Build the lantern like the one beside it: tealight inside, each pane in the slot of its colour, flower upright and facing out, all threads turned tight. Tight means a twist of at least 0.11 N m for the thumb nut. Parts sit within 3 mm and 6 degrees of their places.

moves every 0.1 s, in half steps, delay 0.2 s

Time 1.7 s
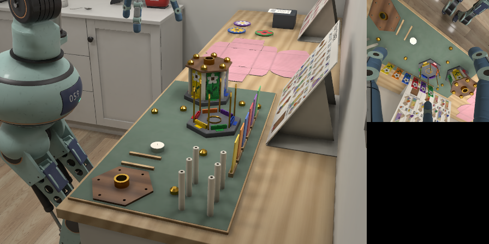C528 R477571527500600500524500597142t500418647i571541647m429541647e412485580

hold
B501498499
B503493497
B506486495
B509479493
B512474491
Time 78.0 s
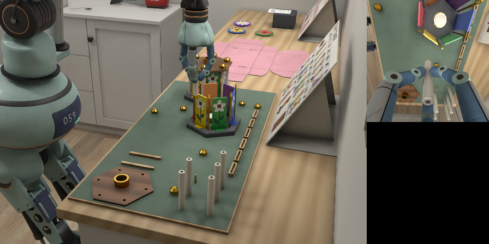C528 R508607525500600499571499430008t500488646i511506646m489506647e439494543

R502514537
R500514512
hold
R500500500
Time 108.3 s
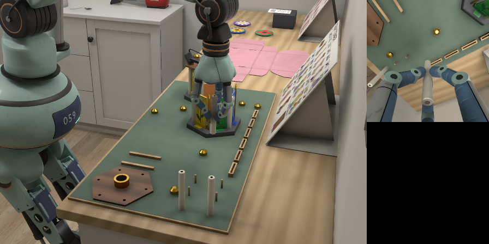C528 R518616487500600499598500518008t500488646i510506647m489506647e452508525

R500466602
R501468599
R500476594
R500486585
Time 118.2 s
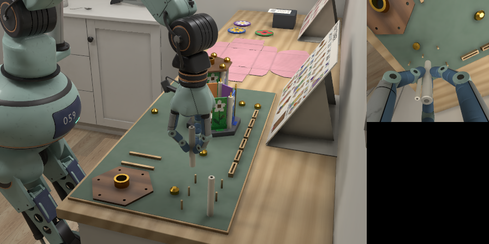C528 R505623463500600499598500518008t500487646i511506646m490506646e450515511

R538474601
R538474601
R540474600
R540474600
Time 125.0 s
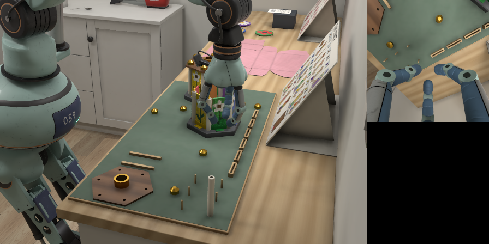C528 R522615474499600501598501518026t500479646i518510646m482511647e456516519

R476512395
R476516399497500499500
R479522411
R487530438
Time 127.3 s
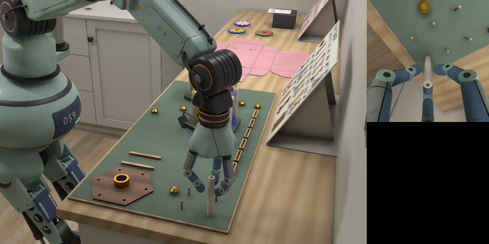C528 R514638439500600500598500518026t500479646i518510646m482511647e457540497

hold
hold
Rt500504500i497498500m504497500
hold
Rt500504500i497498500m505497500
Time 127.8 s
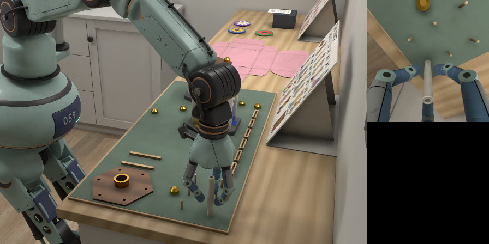C528 R514642439500600500598500518026t500479646i518510646m482510647e458543496

Rt500504500i496498500m505497499
Rt500504501m505497500
Rt500504500i496498500m504498500
Rt500505500i496498500m504498500
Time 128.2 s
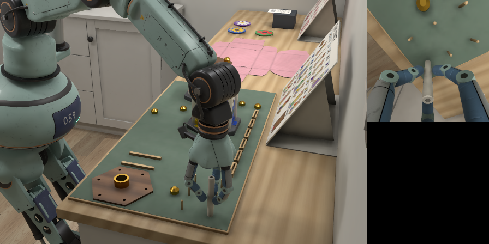C528 R514642439500600500598500518016t500484646i515508646m487507647e458543496

Rt500502499i499500500m502499499
Rt500504497i496498497m506496496
Rt500507496i491495495m510494494
Rt500509496i489494494m512493493
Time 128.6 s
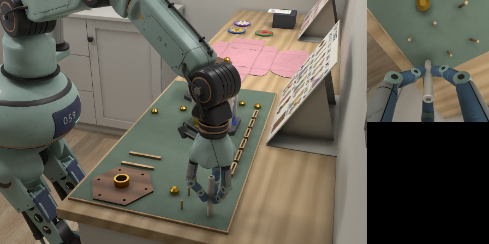C528 R514642439500600499598500518011t500487647i513507647m489506647e458543496

hold
Ri491494495m510493494
hold
hold
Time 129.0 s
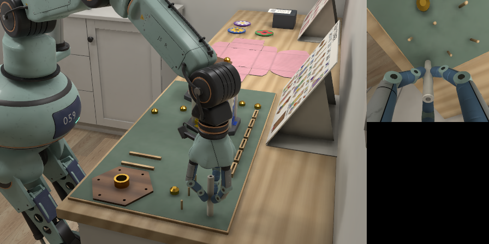C528 R514642439500600500598500518008t500487646i511507646m491506646e458543496

R500480500
R501458502
R500446507
R498446520
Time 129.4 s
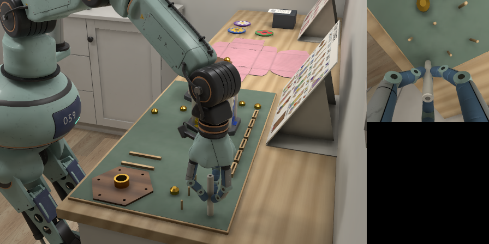C528 R514640439500600500598500518009t500487647i512507646m491506646e458542496

R499450550
R501456580
R500464597
R499470603
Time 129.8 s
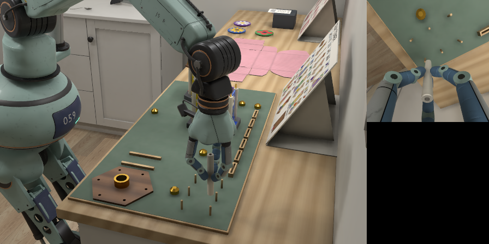C528 R514629444500600499598500518009t500487647i512506646m491506646e456532501

R498472605
R498474605
R498476605m509492494
R500476604
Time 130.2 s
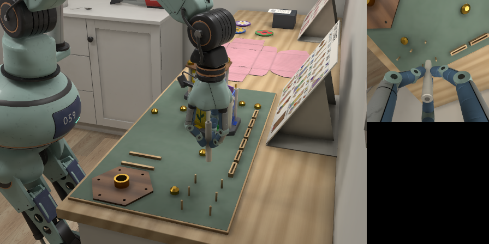C528 R514622466500600499598500518008t500487647i512506646m491506646e454516514

R500476604
R501474606
R500474604
R498476605
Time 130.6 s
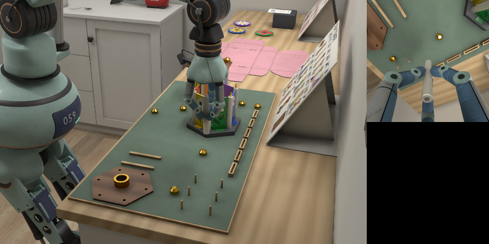C528 R513617489500600499598500518009t500487647i512506646m491505646e450506526

R498476605
R500476604
R500476604
R500476604
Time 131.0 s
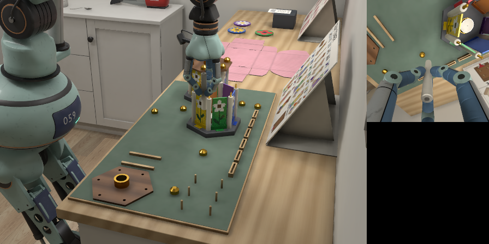C528 R513611512500600499598500518008t500487647i512506646m491505646e446499537

R501476606
R499478603
R498486598
R499496588
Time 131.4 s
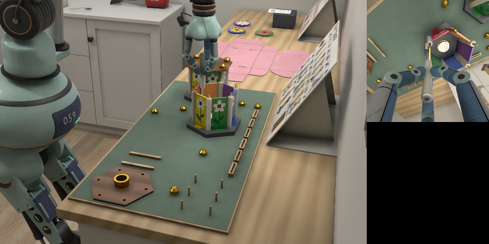C528 R513606535500600499598500518008t500487647i512506646m491505646e442495546

R499510562
R500518533
R501514513m508492494
hold
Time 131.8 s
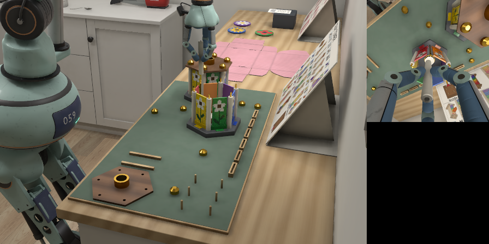C528 R513605553500600499598500518008t500487647i512506646m491505646e441494552

hold
hold
R501508497502500503500
R502516496503500508500
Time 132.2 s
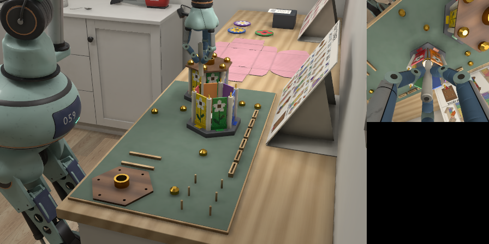C528 R513607555500600499598500518009t500487647i511506646m491505646e442494553

R504520495
R501518497
hold
R500502500
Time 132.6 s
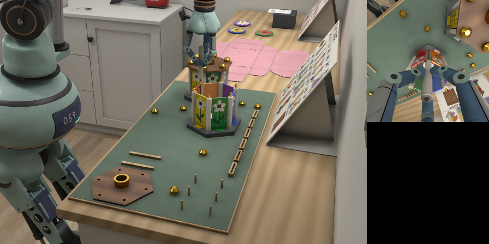C528 R514610554496600500598503518009t500487647i511506646m491505646e445496552

hold
hold
R500518500
R500540500
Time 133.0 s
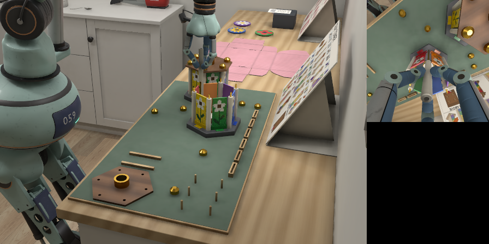C528 R514611554496600500598503518009t500487647i511506646m490505646e445497552

R500564500
R500580500
R500584500
R500578500
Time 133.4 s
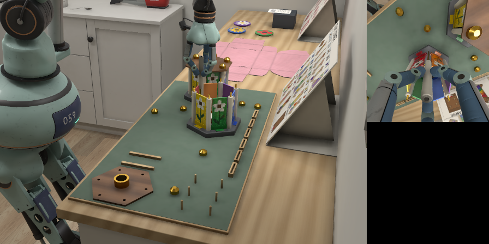C528 R514619554496600500598504518009t500487647i511506646m490505646e449500552

R499562498
R499540498t500507496i493495496m506494496
R498520501t500502499i498498499m502498499
Rt500499500i501501500m499501500
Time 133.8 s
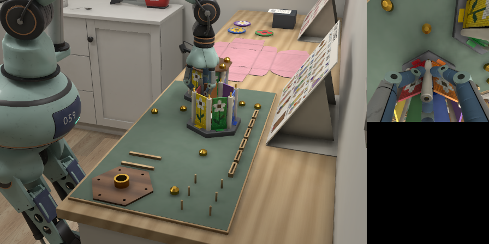C528 R514635554496600500598504518008t500487647i512506646m491505646e458507552

R500500500t500497500i503502500m497502500
Rt500496500i503502500m497502500
hold
Ri501500500m497502500
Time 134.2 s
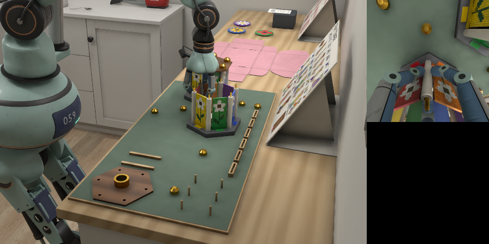C528 R513638554497600500598503518013t500485647i513507646m489506646e460508552

Ri500501500
Rm498501500
hold
Ri501500501
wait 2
R500478500
R500452500
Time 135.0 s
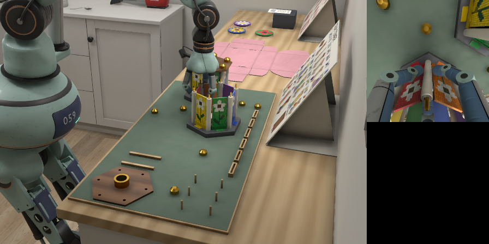C528 R513638554497600500598503518020t500482647i516509647m485509646e460508552

R500422500
R499402498t500495500i504503500m495503501
R498396497t500486500i512507500m488507501
R494408490m489507500
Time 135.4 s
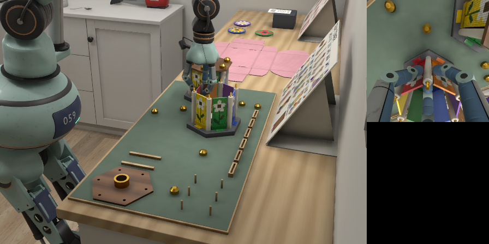C528 R514628554497600500598503518020t500482647i516509647m485509646e454504552

R481442467
R468476442500500500500
R457506425m498501500
R451524415
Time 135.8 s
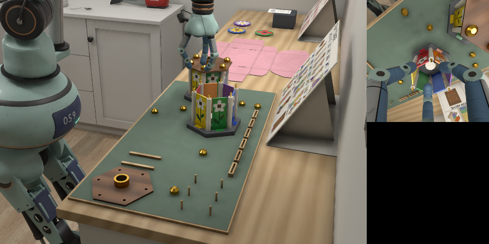C528 R511610551497600500598503518045t500469647i527515647m474515647e443495551

R450532409499500498500
R448532407
R447532405
R447532408497498499500
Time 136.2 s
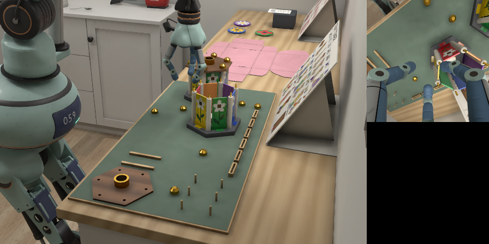C528 R501613533498600501598502518048t500468647i528516647m472516647e438493545

R448532410
R448532410
R448532407
R448530407499500498500
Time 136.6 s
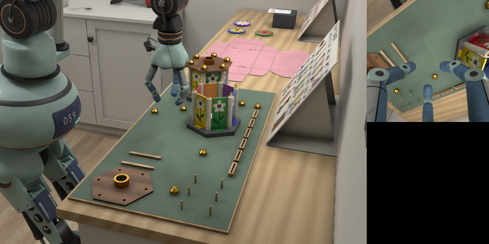C528 R490620513499600500598501519048t500468647i528516647m472516647e437493537

R448530407
R447532408
R450532409
R451534411497500499500
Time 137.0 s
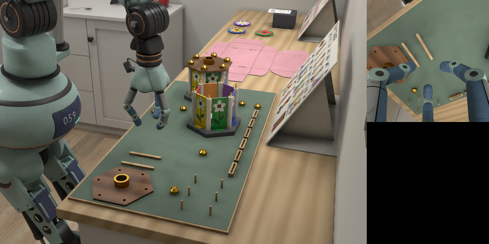C528 R478627493500600501598500520048t500468647i528516647m472516647e436496527

R451540415
R456544423
R470542448
R485536472
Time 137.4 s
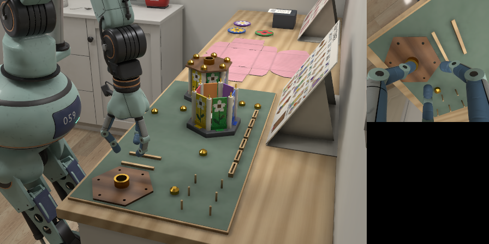C528 R467635473500600500598500520048t500468647i528516647m472516647e436502515

R495522492
hold
hold
hold
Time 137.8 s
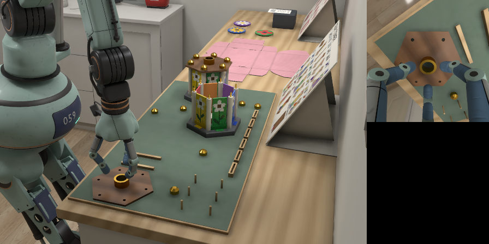C528 R463642466500600500598500520048t500468647i528516647m472516647e437507507

R502518499
R502534499
R500538500
R500532500
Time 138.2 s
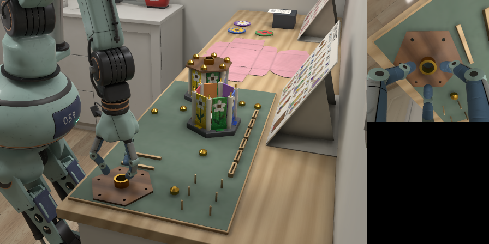C528 R463643466500600500598500520048t500468647i528516647m472516647e438508507

R501520502
hold
R500500500
Rt500506500i495497500m505497500
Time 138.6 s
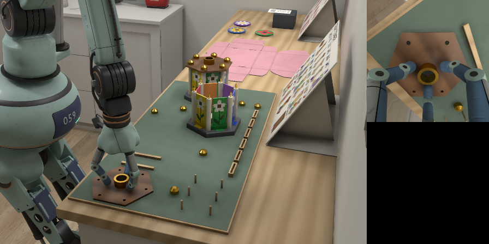C528 R463650466500600500598500520048t500468647i528516647m472516647e440512503

hold
Rt500506500i495497500
Rt500506500i494497500m505497500
Rt500506500i495497500m505497500
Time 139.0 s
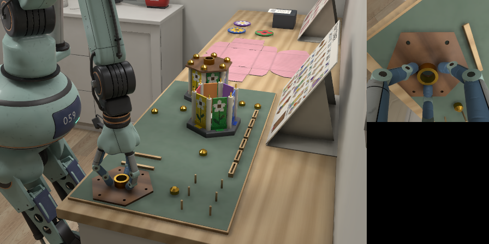C528 R463650466500600500598500520039t500473647i524514647m476514647e440512503

Rt500501500i497498500m505497500
Rt500502499i497498499m501499500
Rt500508496i490494495m508495496
Rt500514494i483490491m515491492
Rt500518492i479487488m519489489
Rt500512495i485491493m513492493
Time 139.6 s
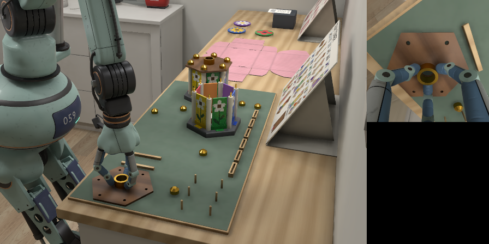C528 R463650466500600500598500520031t500477647i520512647m480512647e440512503

hold
Rm513492494
Ri486491493
hold
R500496500
R501478502500498500500
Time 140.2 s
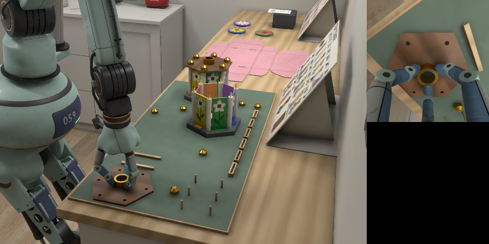C528 R463650466500600500598500520029t500478646i520512647m481511646e440512503

R503454505
R515428519500496500500
R528414537500492500500t500513495i485490493m514491493
R541420554500488500500t500514494i483489491m516490491
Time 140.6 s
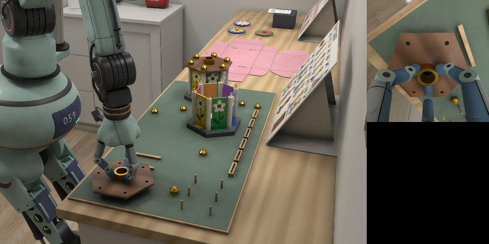C528 R464644467500600500598500521029t500478646i520512647m481511646e439509506

R554436570500486500500t500516493i481488490m518489490
R562454579501484502500i480487489
R565464584503482501500m518489490
R564470583502484499500
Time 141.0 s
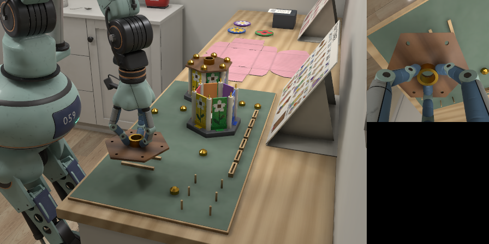C528 R473628480500600499595500530029t500478646i519512647m481511646e435499519

R567470583502484499500
R566470586502484499500
R567472583502484499500
R566472586502482499500
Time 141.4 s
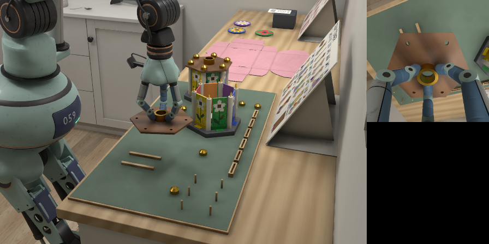C528 R488621498500600499591501541028t500478646i519512647m481511646e437496530

R565472584502484499500
R565470584502484499500
R567472583502484499500
R567474583502484499500
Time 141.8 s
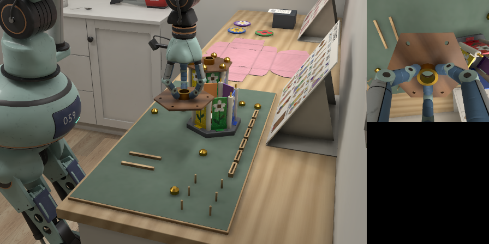C528 R502615516500600499585500552028t500478646i519512647m481511646e440495538

R566478586500484500500
R562492579500486500500
R557508571502490499500
R536524546
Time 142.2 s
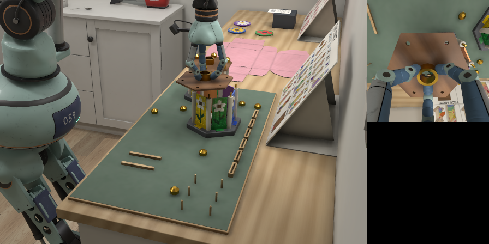C528 R517610535500600499578501562028t500478646i519512647m481511646e445497545

R517532523
R504520507
R500508500
R499500498
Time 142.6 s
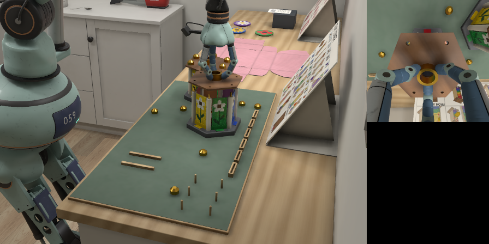C528 R523615543500600500576500565028t500478646i519512647m481511646e452502548

hold
R500500500i481487490m518488490
R499508498499500503500
R499516498
R500518500499502503500
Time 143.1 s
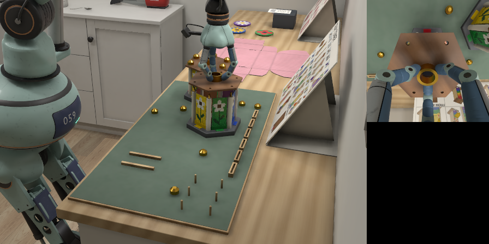C528 R523615543500600500576500564028t500478646i519511647m481511646e452502548

R500520500
R500518500
R499516498
hold
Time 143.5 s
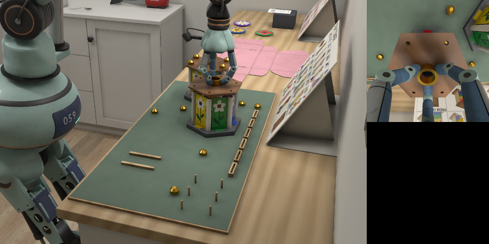C528 R523619543498600499577502564028t500478646i519511647m481511646e455504548

R500502500
hold
hold
R498500501t500512495i486490493m514491493
Rt500504499i495496498m505497498
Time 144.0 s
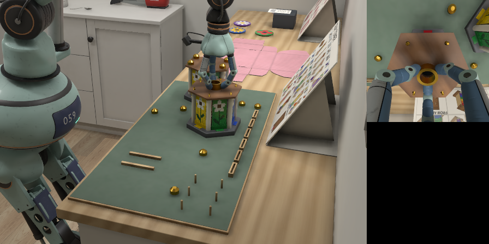C528 R523621543498600499577502564028t500478646i519511647m481511646e456505548

R500500500t500499500i501501500m499500500
Rt500497500i502502500m497502500
Rt500495500i504502500m496502500
Rt500494500i506503500m494503500
